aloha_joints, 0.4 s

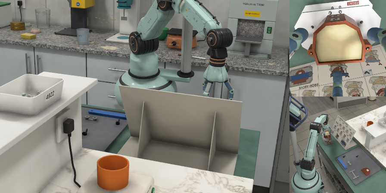R joints -46 36 72 -6 67 7, 405 428 153, 0 0 -100, 75 66 0, 99, tips 0 -58 146, 50 28 146, -50 28 147. Torso joints 271. Base. Camera 1974 621 741, -90 -27 -35, -30 95 3
[-0.811, 0.629, 1.259, -0.112, 1.162, 0.125, 0.70, 0.000, -0.058, 0.146, 0.050, 0.028, 0.146, -0.050, 0.028, 0.147, 0.271, 0.000, 0.000, 0.000]

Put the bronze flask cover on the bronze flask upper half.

[-0.737, 0.492, 1.339, -0.093, 1.204, 0.248, 0.70, 0.000, -0.057, 0.146, 0.050, 0.028, 0.146, -0.050, 0.028, 0.147, 0.271, 0.000, 0.000, 0.000]
